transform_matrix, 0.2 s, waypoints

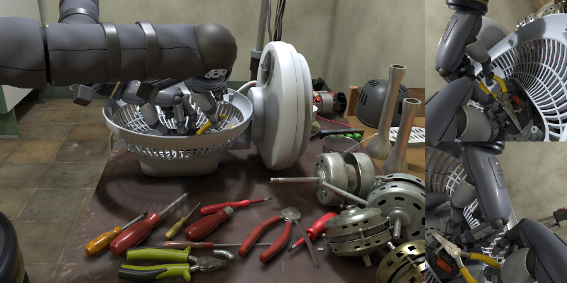R 686 57 90, 30 29 -91, -36 92 18, 9, tips 15 29 125, 15 64 125, 6 43 75, -10 40 66, -22 39 60. L 626 51 50, 39 5 -92, -92 1 -39, 0, tips 14 -40 122, 23 -48 125, 6 -57 125, -10 -41 60, -22 -40 54. Camera 666 -646 396, 3 89 -45, 100 -2 2
right matrix: -0.883 -0.362 0.299 0.686 -0.275 0.915 0.295 0.057 -0.380 0.178 -0.908 0.090; gripper: 0.009; thumb: 0.015 0.029 0.125; index: 0.015 0.064 0.125; middle: 0.006 0.043 0.075; ring: -0.010 0.040 0.066; little: -0.022 0.039 0.060
left matrix: 0.010 -0.920 0.391 0.626 -0.999 0.009 0.048 0.051 -0.048 -0.391 -0.919 0.050; gripper: 0.000; thumb: 0.014 -0.040 0.122; index: 0.023 -0.048 0.125; middle: 0.006 -0.057 0.125; ring: -0.010 -0.041 0.060; little: -0.022 -0.040 0.054

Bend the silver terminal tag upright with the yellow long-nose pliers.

right matrix: -0.884 -0.360 0.298 0.688 -0.275 0.916 0.293 0.057 -0.378 0.177 -0.909 0.085; gripper: 0.010; middle: 0.006 0.043 0.074; little: -0.021 0.039 0.059
left matrix: -0.006 -0.928 0.372 0.626 -0.999 0.024 0.045 0.053 -0.051 -0.371 -0.927 0.036; thumb: 0.016 -0.041 0.122; index: 0.022 -0.046 0.124; middle: 0.006 -0.051 0.124; little: -0.021 -0.040 0.054
